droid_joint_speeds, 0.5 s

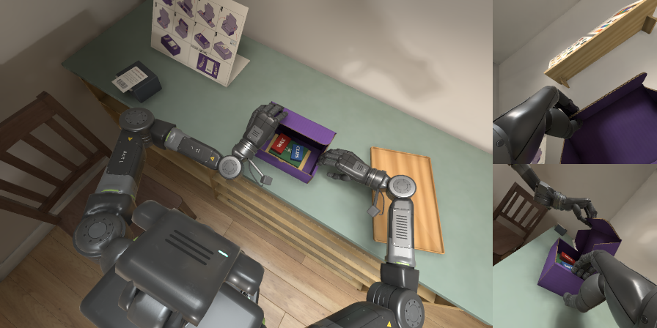R joints 75 43 -58 71 132 -68 -73, 585 -146 871, 6 53 -84, 7 84 54, 43, tips 15 17 124, 21 75 125, 4 76 125, -12 76 122, -27 78 110. L joints 88 36 -89 121 -32 -79 94, 589 57 1019, 95 -12 -30, -30 3 -95, 0, tips 16 -38 124, 22 -52 126, 4 -52 125, -12 -51 122, -27 -50 109. Torso joints 173. Base. Camera 158 -49 1602, 37 17 -91, 53 -85 5

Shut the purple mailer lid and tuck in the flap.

[0.00, 0.00, 0.00, 0.00, 0.00, 0.00, 0.00, 0.70, 0.000, 0.000, 0.000, 0.000, 0.000, 0.000, 0.000, 0.000, 0.000, 0.000, 0.000, 0.000, 0.000, 0.000, 0.000, 0.14, -0.01, 0.07, -0.06, 0.38, 0.08, -0.09, 1.00, 0.003, -0.001, 0.000, 0.000, 0.000, 0.000, 0.000, 0.000, 0.000, 0.000, -0.002, 0.001, 0.000, 0.000, 0.000, 0.000, 0.000, 0.000, 0.000]
